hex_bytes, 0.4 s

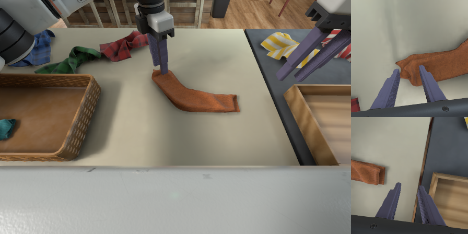R 290 249 266, -7 100 0, 100 7 -1, 39. L -53 332 397, 3 100 -6, 54 -7 -84, 44. Base. Head 0 60. Camera 1145, 0 87 50, 100 0 0

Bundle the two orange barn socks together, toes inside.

800800800800800800B258117F78D8800800800A71800800800800800
